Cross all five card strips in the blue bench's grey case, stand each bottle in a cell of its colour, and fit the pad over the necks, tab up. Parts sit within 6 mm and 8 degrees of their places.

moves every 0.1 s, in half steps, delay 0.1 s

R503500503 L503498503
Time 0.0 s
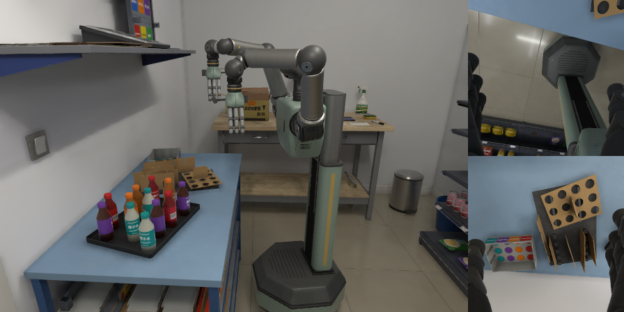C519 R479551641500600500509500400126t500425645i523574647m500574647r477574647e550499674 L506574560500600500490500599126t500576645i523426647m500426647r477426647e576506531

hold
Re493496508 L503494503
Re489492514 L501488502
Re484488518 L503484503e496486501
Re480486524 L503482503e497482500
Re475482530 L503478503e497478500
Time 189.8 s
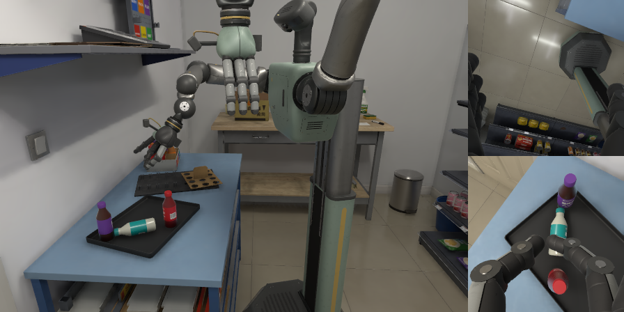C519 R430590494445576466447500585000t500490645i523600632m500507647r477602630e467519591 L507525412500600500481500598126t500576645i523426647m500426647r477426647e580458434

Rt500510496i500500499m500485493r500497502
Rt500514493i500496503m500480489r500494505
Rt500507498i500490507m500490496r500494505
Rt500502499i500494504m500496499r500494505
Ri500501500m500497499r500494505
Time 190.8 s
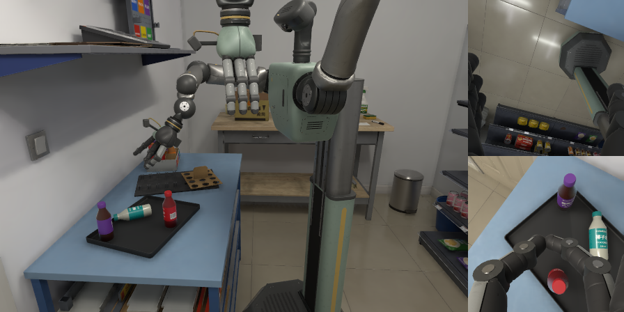C519 R430590494445576466447500585000t500492645i523591638m500506647r477593637e467519591 L507525412500600500481500598126t500576645i523426647m500426647r477426647e580458434

Rr500499501
Rr500499501
hold
R497502515502502499500t500498499i500502498m500501499r500500499
R488508536505506496500t500486501i500504497m500514501r500506495
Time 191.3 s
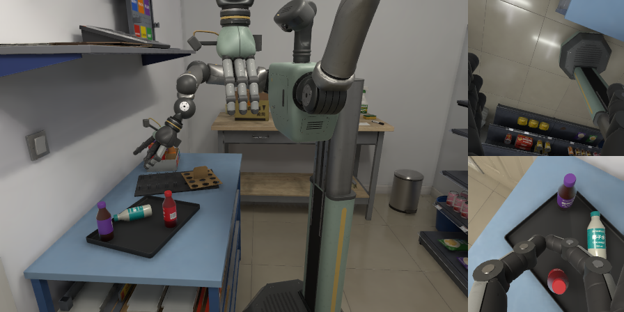C519 R430590494445576466448500585000t500492645i523595636m500506646r477591638e467519592 L507525412500600500481500598126t500576645i523426647m500426647r477426647e580458434

R475520564508510494500t500477500i500507494m500525501r500511492
R464528586508514491500t500475500i500509493m500526500
R453534605511518488500t500482500m500518500r500507495
R451536611514518489500m500508499
R454536609514518489500t500496500
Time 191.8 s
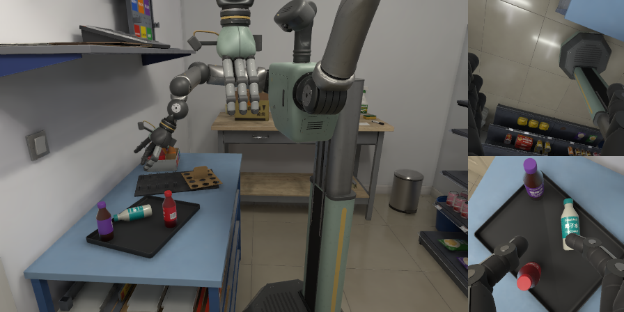C519 R420598516448583480458496591046t500468645i523601630m500532647r477602630e467521603 L507525412500600500481500598126t500576645i523426647m500426647r477426647e580458434

R454536609513518487500
R456534602510516487500
R456534602510516487500t500501500m500499500
R464528586510514490500r500502498
R470522571509512492500
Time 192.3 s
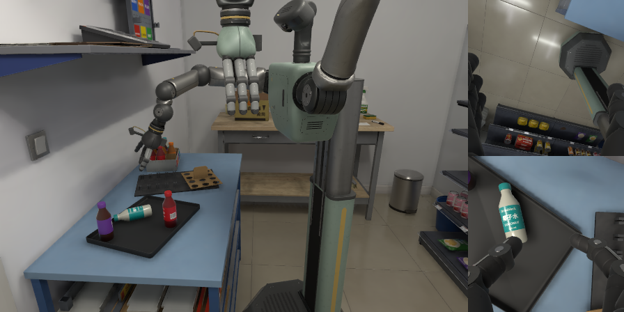C519 R407608544457590497472490596049t500466645i523603629m500532646r477601631e468524612 L507525412500600500481500598126t500576645i523426647m500426647r477426647e580458434

R480514552506510495500
R488508536503506497500
R495504519502502499500
hold
hold
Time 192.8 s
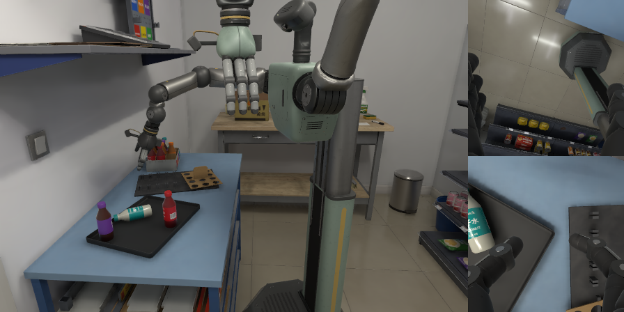C519 R402611555460592503477487597048t500466645i523603629m500532646r477601631e468525613 L507525412500600500481500598126t500576645i523426647m500426647r477426647e580458434

hold
B500501507
B501502522
B502503539
B503504552
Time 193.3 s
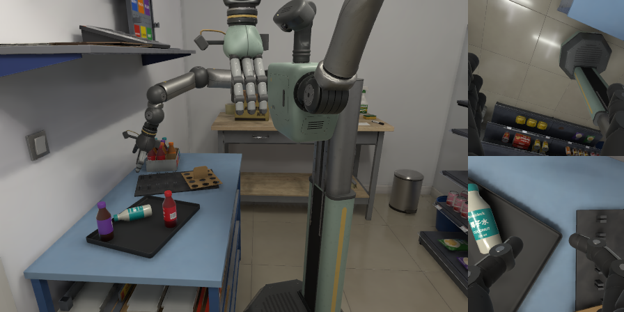C519 R402611543460592500471488595048t500466645i523603629m500532646r477601631e463525605 L515524408500600500475500597126t500576645i523426647m500426647r477426647e586458433

B503505559
R503498497 B502505557
B502505550
B501503536
B501501517
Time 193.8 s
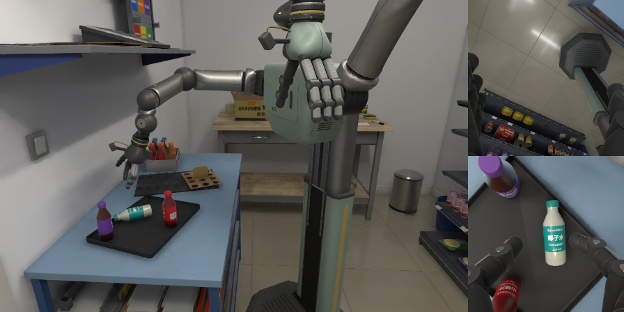C519 R405611505461592493454487588048t500466645i523603629m500532646r477601631e453525578 L543525393500600500457500590126t500576645i523426647m500426647r477426647e607458433

B501500511
B503500522
B506500540
B508501553
B508502560
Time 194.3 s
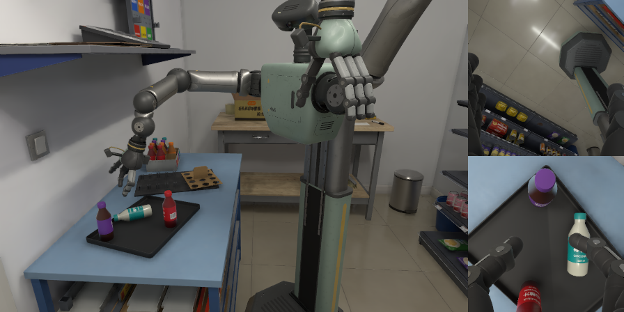C519 R407612485462592488444488582048t500466645i523603629m500532646r477601631e447525562 L557524390500600500447501585126t500576645i523426647m500426647r477426647e617458436

B508502557
B507501548
B504500532
B501500515
hold
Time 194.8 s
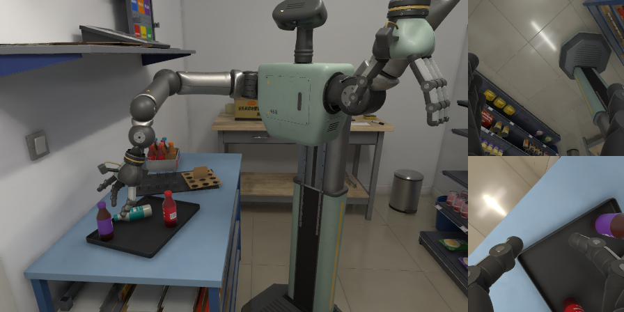C519 R416611456464592483432487572048t500466645i523603629m500532646r477601631e443525540 L578525385500600500435500576126t500576645i523426647m500426647r477426647e630458441

hold
hold
hold
hold
hold
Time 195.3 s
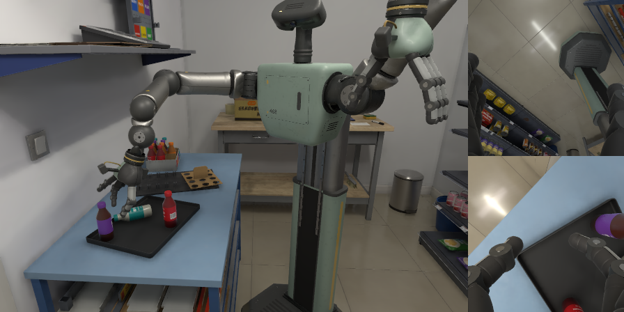C519 R415611457464592483432487572048t500466645i523603629m500532646r477601631e443525540 L577525386500600500435500576126t500576645i523426647m500426647r477426647e629458441

hold
hold
hold
R483498514502504499500
R461498529506508498500
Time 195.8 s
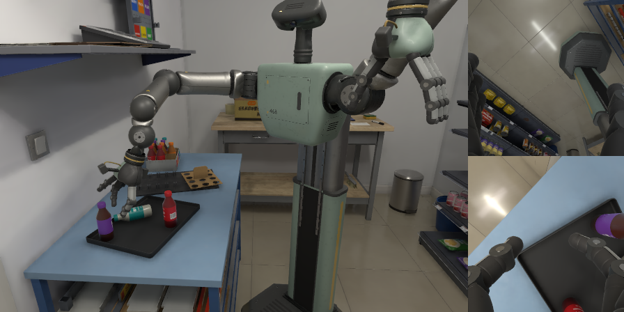C519 R414611458464592483433487573048t500466645i523603629m500532646r477601631e443525540 L578525386500600500435500576126t500576645i523426647m500426647r477426647e629458441

R435500547511510494500
R421500564514514492500
R419498581515520490500
R427498595518522491500e505482496
R445498606517522489500e504464499
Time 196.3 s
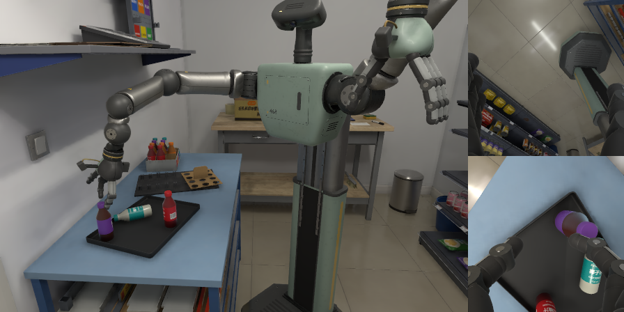C519 R394612477470596501443481580048t500466645i523603629m500532646r477601631e442523541 L577525386500600500435500576126t500576645i523426647m500426647r477426647e629458441

R461494614517520489500e501468507
R477496608515518490500e496484521
R493500596512516493500
R499510578511514491500e497498515
R502524563509512492500e498506504
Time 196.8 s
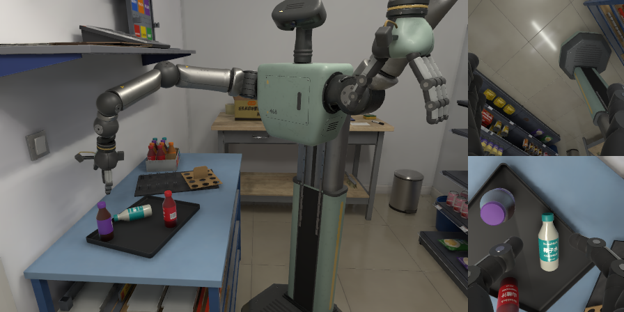C519 R388613504481597517455476586048t500466645i523603629m500532646r477601631e441518548 L577524386500600500435500576126t500576645i523426647m500426647r477426647e629458441

R503548539e497520500
R505570522e496538495
R503580510e497554490
R501578504500500500500e501558482
R501562502e502544480
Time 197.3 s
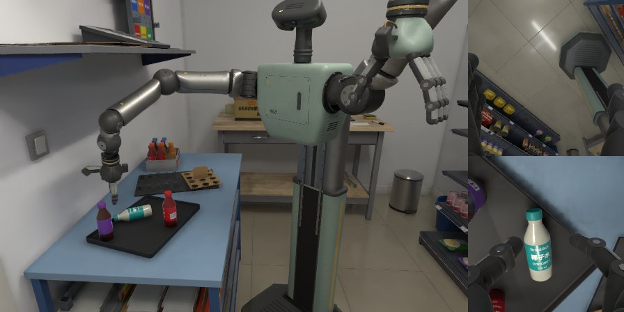C519 R388631510483596520457474587048t500466645i523603629m500532646r477601631e440528547 L577524386500600500435500576126t500576645i523426647m500426647r477426647e630458441

R504544502e500534484
R503518500
hold
R501498502
hold
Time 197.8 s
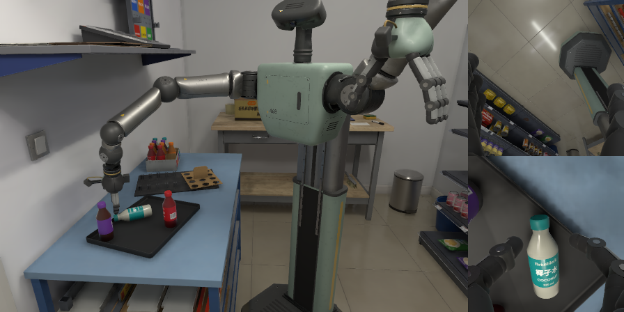C519 R388637510483596520457474587048t500466645i523603629m500532646r477601631e441532546 L577524386500600500435500576126t500576645i523426647m500426647r477426647e630458441

R501504502t500502500m500498500r500502498
R500528503t500506500m500495500
R500552503500502500500
R499552506t500506500m500495500r500502498
R496538508t500506500m500495500
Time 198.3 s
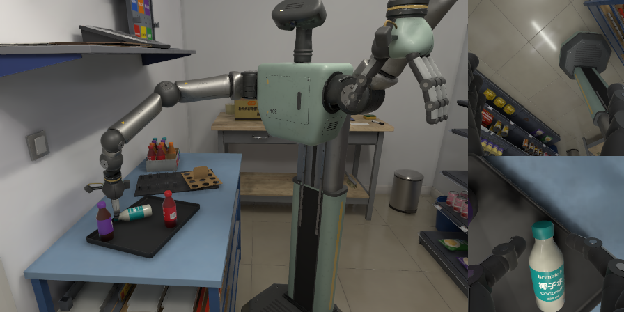C519 R388646510483596521458474587039t500471645i523603629m500527646r477600631e442538543 L577525386500600500435500576126t500576645i523426647m500426647r477426647e630458441

R496526508t500506500m500495500
R499518506t500506500m500495500
Rt500506500m500495500
R503500503t500506500m500495500
Rt500506500m500495500
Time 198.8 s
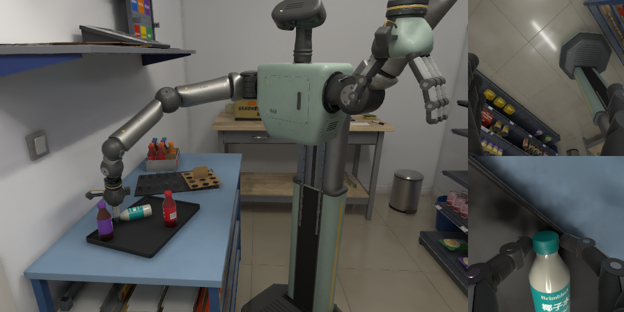C519 R387650511483596521458474587025t500479645i523603629m500521647r477600631e442541542 L577524386500600500435500576126t500576645i523426647m500426647r477426647e630458441

Rt500501500m500499500
Rt500505498i500498502m500492497r500501499
Rt500509496i500494505m500485494r500498501
Rt500513495m500481493r500495504
Rt500512495i500494505r500494505
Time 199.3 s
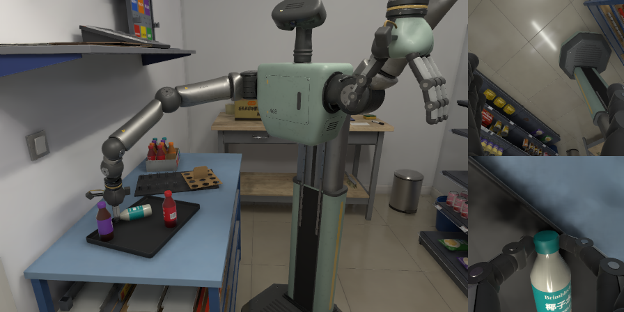C519 R387650511483596520458474587021t500481645i523599632m500519646r477596635e442541542 L577525386500600500435500576126t500576645i523426647m500426647r477426647e630458441

Rt500512495i500494505r500495504
Ri500494505r500496502
Ri500493505r500497502
R503494503i500494504m500482493
R507478505496502508500r500495503
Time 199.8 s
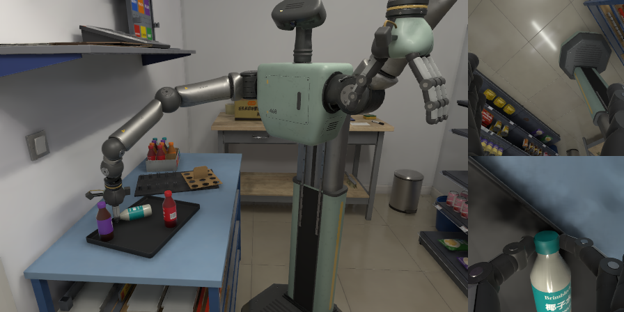C519 R387650511483596521458474587021t500481645i523590639m500519646r477590639e442541543 L577525386500600500435500576126t500576645i523426647m500426647r477426647e630458441

R512460508491504518500i500496502r500496502
R518448513489504522500i500496502e480466583
R524442514488506523500t500512496i500496502r500497502e485474584
R527442514486506524500i500495503r500496502e490472577
R530446515485504525500e495474573
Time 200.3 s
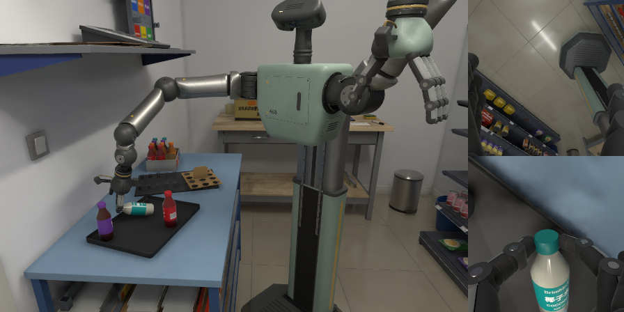C519 R391637514465593512467476591020t500481645i523584642m500519646r477584642e438531565 L577524386500600500435500576126t500576645i523426647m500426647r477426647e629458441

R537452517485504525500e499478565
R542458520485504523500r500498501
R546462522485504523500
R547468524485504523500t500511496m500482493r500498501
R549474525485504523500
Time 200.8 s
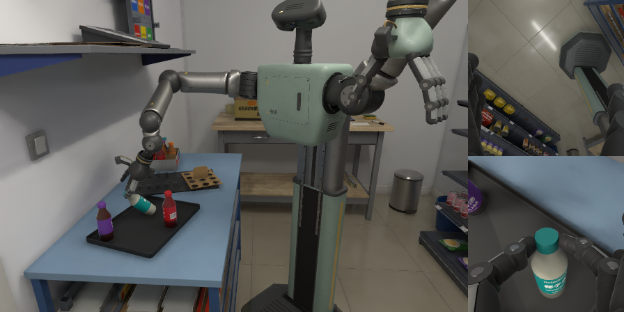C519 R402626519445583500476484596003t500487643i523581644m500508642r477581644e439527582 L577524386500600500435500576126t500576645i523426647m500426647r477426647e629458441

R551478525485504523500t500508497m500492497
R553484527483502524500m500495499r500499500
R546492522485502520500t500496503i500521485m500508506r500523484
R523498512t500498503m500506505
R507500505t500499503m500504504r500520486
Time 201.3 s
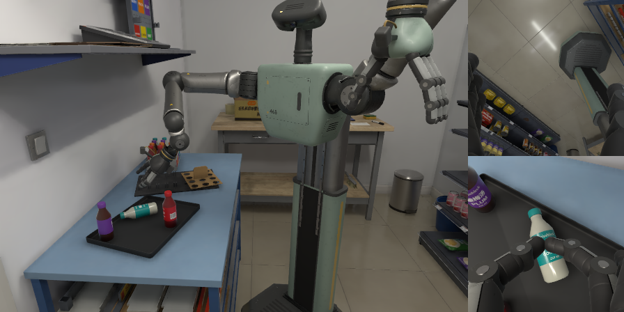C519 R414622524431572491480493598003t500489643i523595636m500509645r477594636e440530590 L577524386500600500435500576126t500576645i523426647m500426647r477426647e629458441

Rt500502502m500499502
R501498502500500500500t500503501m500497501
Rm500499500
R501512502t500495500m500505500
R503534500t500490500m500509500
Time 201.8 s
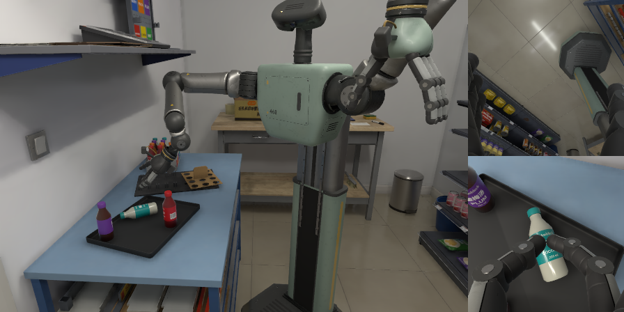C519 R413623524431572491480493598001t500490645i523602629m500509647r477602629e440530590 L577524386500600500435500576126t500576645i523426647m500426647r477426647e629458441

R503546500t500487500m500512500
R501544502t500486500m500513500
R501528502
hold
R503500500
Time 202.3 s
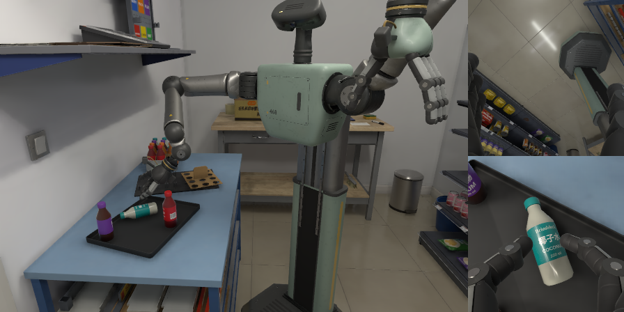C519 R413633524431572492480492598031t500475645i523602629m500524647r477602629e440534588 L577525386500600500435500576126t500576645i523426647m500426647r477426647e629458441

hold
hold
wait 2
R503498500
hold
R503500500
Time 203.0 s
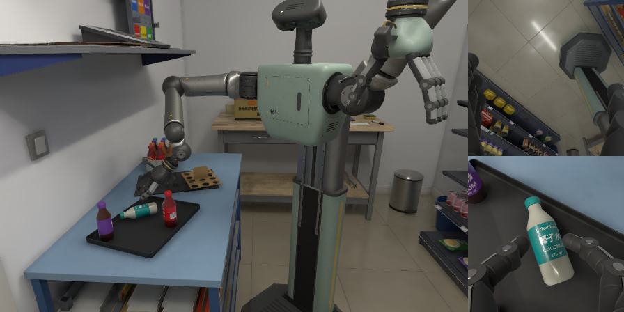C519 R413632524431572492480493598034t500474645i523602629m500525647r477602629e440534588 L577525386500600500435500576126t500576645i523426647m500426647r477426647e629458441

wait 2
Rt500499500m500501500
Rt500491503i500496504m500509503r500496504
Rt500475505i500487510m500523504r500487510
Rt500463503i500478515m500540502r500477515
Rt500459498i500479513m500540498r500476514
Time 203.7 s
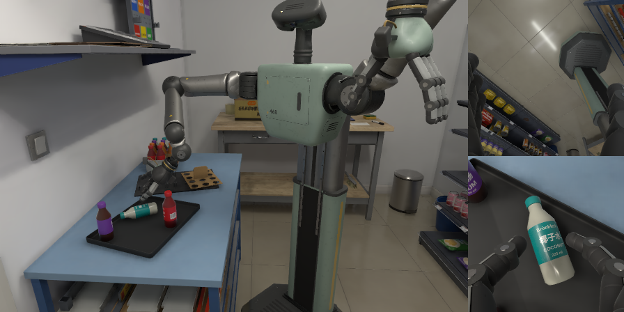C519 R414633524431572492480493598059t500462649i523596635m500538650r477596635e440535588 L577524386500600500435500576126t500576645i523426647m500426647r477426647e629458441

Ri500482509m500529496r500482509
hold
Rt500489496m500506498
hold
R501498502500500497500t500499498i500497500m500499499r500497500
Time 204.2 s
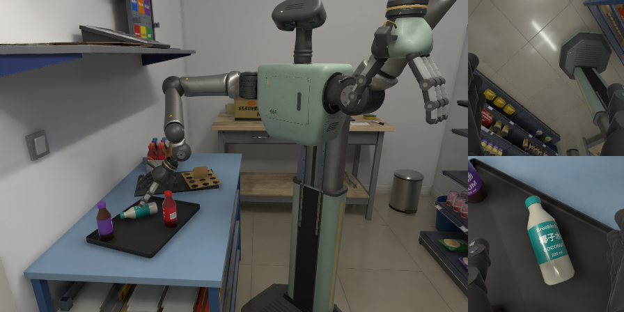C519 R413633524431572492480493598126t500427646i523575646m500573647r477574646e440535588 L577524386500600500435500576126t500576645i523426647m500426647r477426647e629458441

R496502501506496482500t500504499i500494500m500495499r500494500
R488506502511494466500t500508500i500491500m500491500r500491500
R484506500512492454500t500510500i500490500m500490500r500490500
R483508498511490450500t500511500i500489500m500490500r500490500
R483508498513490449500t500509500i500489500m500489500r500489500
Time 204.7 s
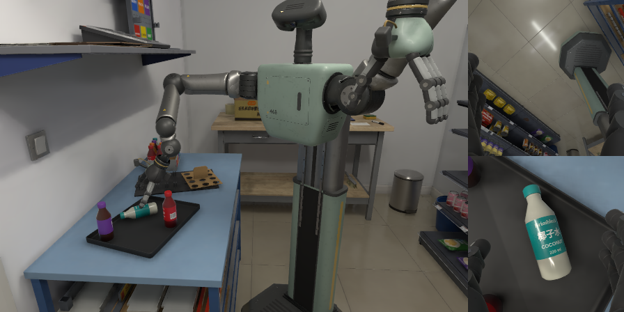C519 R411635524454589495473491596112t500434645i523564647m500564647r477563647e440531591 L577524386500600500435500576126t500576645i523426647m500426647r477426647e629458441

R485510497515490449500t500507500i500489500m500489500r500489500e491484454
R486510496515490449500t500506500i500490500m500490500r500490500
R485510497514490447500t500506500i500495500m500496500r500496500
R487512497513490449500t500507500i500497500m500496500r500497500
R489510499512492452500t500498500m500499500r500499500e496520380
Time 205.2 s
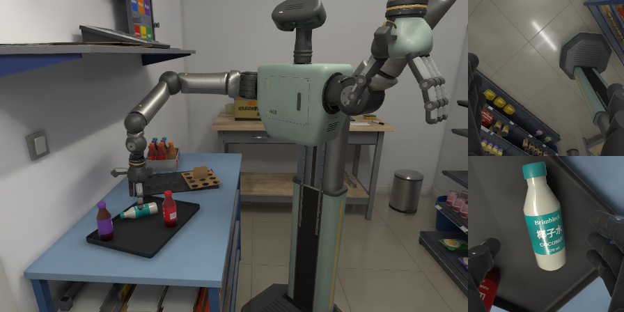C519 R407638523500600506460495591090t500444646i523550647m500551647r477551647e438530572 L577525386500600500435500576126t500576645i523426647m500426647r477426647e629458441

R493508498510494461500t500502500i500496500m500496500r500495500e504520381
R493504495507496474500t500500499i500499500m500499500r500499500e509520400
Rt500505499e509514444 Le493500498
R498496501500500497500i500499500m500499500r500499500
Rt500509500i500496500m500496500r500496500
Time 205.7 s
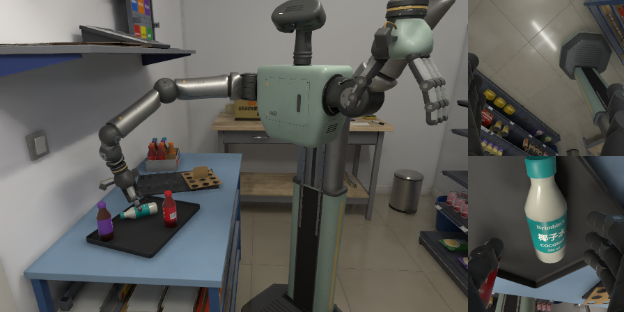C519 R405640522525596513455500589085t500446645i523549647m500549647r477549647e439533553 L577524386500600500435500576126t500576645i523426647m500426647r477426647e629458441

Rt500501500i500501500m500501500r500501500
Rt500501500i500501500m500501500r500501500
R503498500
hold
Rr500501500
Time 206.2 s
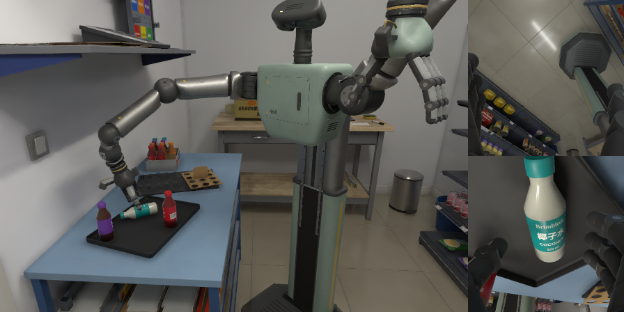C519 R405640522525596513455500589081t500450645i523548647m500548647r477548647e439534553 L577525386500600500435500576126t500576645i523426647m500426647r477426647e629458441

R503498503
hold
R503498503
R503498503
R503498503
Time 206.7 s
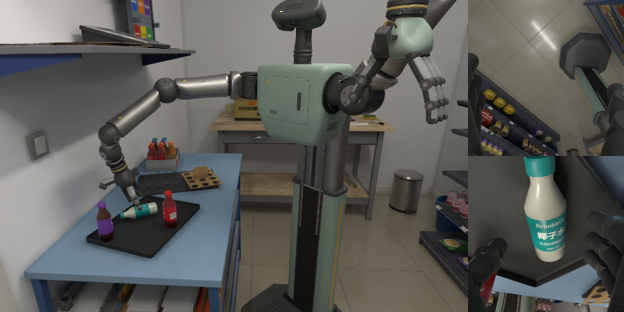C519 R405640523525596513455500589081t500450645i523548647m500548647r477549647e439534553 L577524386500600500435500576126t500576645i523426647m500426647r477426647e629458441

hold
hold
R505514506500498500500t500502500i500498500m500499500r500498500
R509530508t500505500i500495500m500496500r500495500
R512538508
R511536507i500495500m500496500r500495500
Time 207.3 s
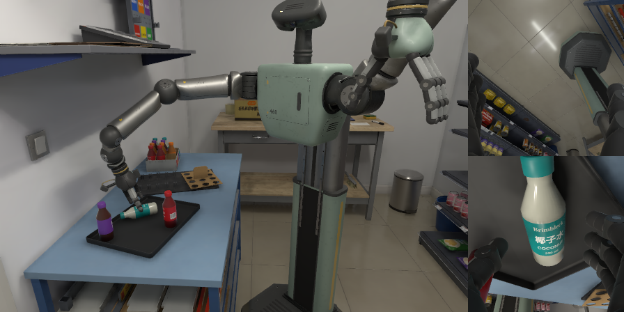C519 R406645524525596513454500589077t500452645i523546647m500547647r477546647e439537554 L577525386500600500435500576126t500576645i523426647m500426647r477426647e629458441

R511530507i500495500m500495500r500495500
R508518504t500502500i500495500m500495500r500495500
R505510503t500502500i500495500m500495500r500495500
R503504503t500504500i500495500m500495500r500495500
Rt500505500i500495500m500495500r500495500
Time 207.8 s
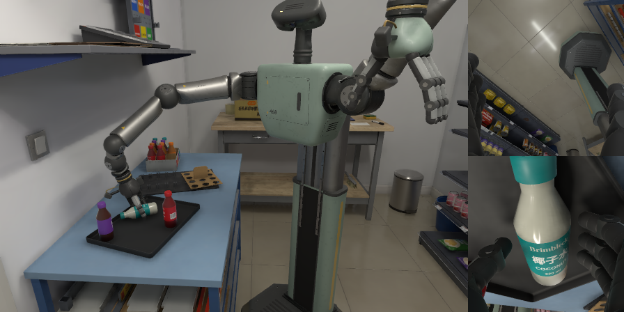C519 R408651525525596513454500589068t500455645i523539647m500540647r477540647e439540554 L577524386500600500435500576126t500576645i523426647m500426647r477426647e629458441

Rt500505500i500495500m500495500r500495500
Rt500505500i500495500m500495500r500495500
Rt500505500i500495500m500495500r500495500
Rt500505500i500495500m500495500r500495500
Rt500505500i500495500m500495500r500495500
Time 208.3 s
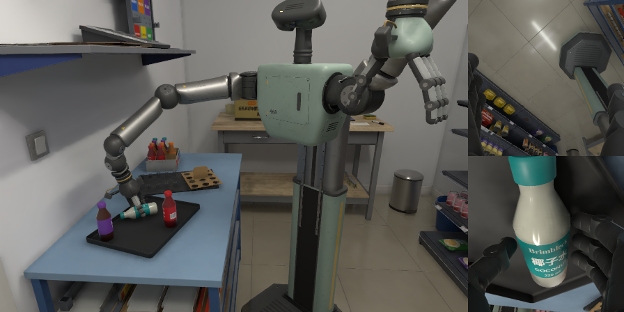C519 R407651525525596513454500589055t500461645i523532647m500534647r477533647e439540554 L577525386500600500435500576126t500576645i523426647m500426647r477426647e629458441

Rt500505500i500495500m500495500r500495500
Rt500505500i500495500m500494500r500494500
Rt500499500i500495500m500494500r500494500
R503496503t500499500i500498500m500498500r500499500
R501480502499500508500t500507499i500497499m500497499r500497499
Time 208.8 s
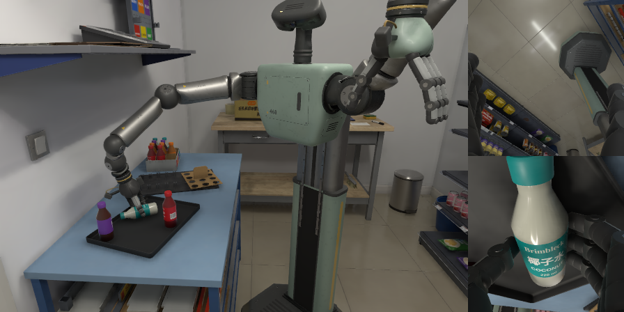C519 R407651525525596513454500589046t500464645i523527647m500528647r477527647e439540554 L577525386500600500435500576126t500576645i523426647m500426647r477426647e629458441

R498460501495502517500t500515497i500496498m500496498r500496498
R494448502494504521500t500520496i500493498m500493498r500492498
R491450505494504521500t500515496i500493498m500494498
R488460504492506525500t500512497i500492499m500492499r500492499
R487472506491506530500t500495502i500502501m500502501r500502501
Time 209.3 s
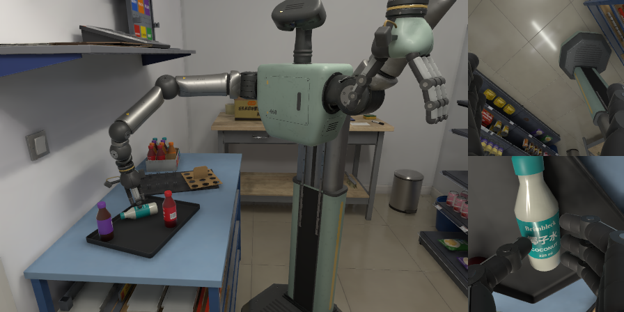C519 R405640525509599508457497590024t500480642i523520645m500521645r477520645e438529571 L578524386500600500435500576126t500576645i523426647m500426647r477426647e629458441

R490484503495504522500t500496504i500500502m500500502r500500502
Rt500498504i500499502m500498502r500498502
Rt500501502m500497501
R503498500500500500500t500504501i500495500m500495500r500495500
Rt500505500i500494500m500494500r500494500
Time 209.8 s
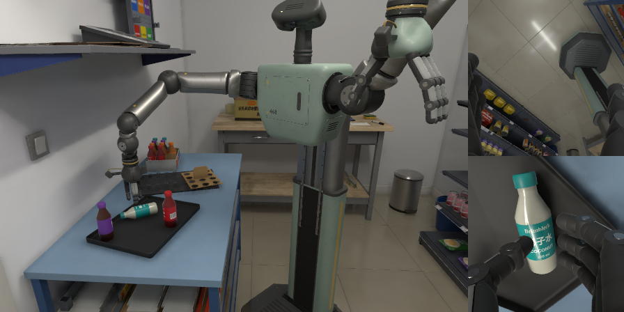C519 R403638525497600505460495591022t500479645i523518647m500518647r477517647e438528576 L577525386500600500435500576126t500576645i523426647m500426647r477426647e629458441

R501498502t500505500r500494500
Rt500506500i500495500m500495500r500494500
Rt500506500i500494500m500494500r500494500
Rt500505500i500494500m500494500r500494500
Rt500506500i500494500m500494500r500494500
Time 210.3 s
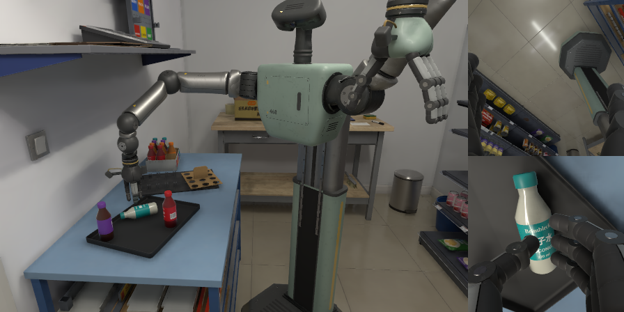C519 R403638525497600505460495591008t500486645i523511647m500511647r477510647e438528576 L577524386500600500435500576126t500576645i523426647m500426647r477426647e629458441

Rt500501500i500500499m500500499r500501500
R503500500500500497500t500497500i500506500m500506500r500507500
R504502499501498492500t500492500i500511500m500510500r500512500
R507504497503496487500t500489499i500513500m500512500r500513499
R509508495505494483500t500488500i500513500m500512500r500513500
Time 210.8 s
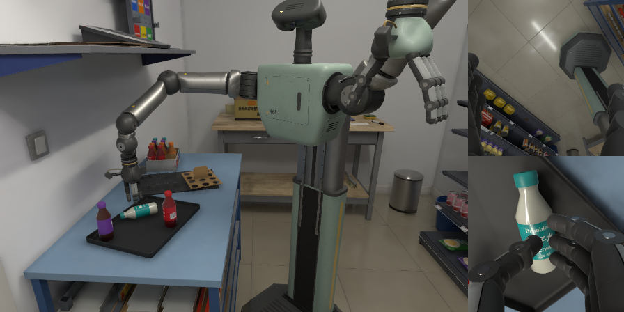C519 R404638525501600505459496591012t500484645i523514647m500514647r477514647e438528573 L577524386500600500435500576126t500576645i523426647m500426647r477426647e629458441

R509508495503494482500t500487500i500512500m500513500r500513500
R509506495503496482500t500487500i500512500m500513500r500513500
R509506495501496486500t500487500i500512500m500513500r500512500
R506504498502496490500t500487500i500513500m500512500r500512500
R507510502t500487500i500512500m500512500r500512500
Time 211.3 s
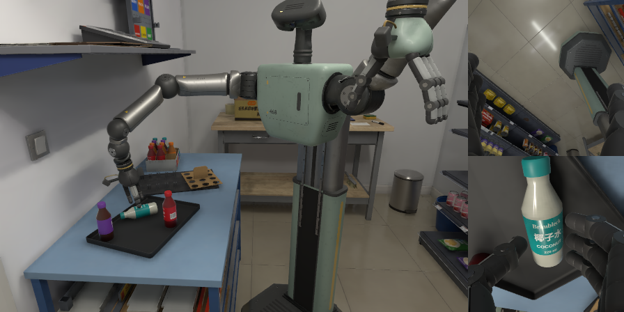C519 R406641523516598509454499589047t500468645i523532647m500532647r477532647e438531563 L577525386500600500435500576126t500576645i523426647m500426647r477426647e629458441

R507522502500500497500
R507530505
R507534505
R509534505
R508528504
